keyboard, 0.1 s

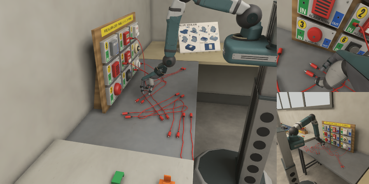R 23 587 1156, -15 94 -29, -84 3 54, 12, tips 15 28 125, 15 66 125, 7 43 74. Base. Camera 1442, -2 45 89, 100 4 0

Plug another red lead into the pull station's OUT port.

> a6 f7 s4 x1
